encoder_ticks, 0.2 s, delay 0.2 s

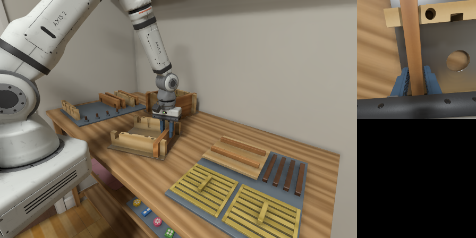R joints 31 36 120 0 24 -34, 447 -232 50, 0 0 -100, -5 100 0, 27. Torso joints 546. Base. Camera -182 -507 413, 87 31 -39, 35 -94 2
2401,2459,3413,2051,2321,1663,27,546,0,0,2048

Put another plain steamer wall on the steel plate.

2401,2435,3415,2052,2343,1663,26,546,0,0,2048
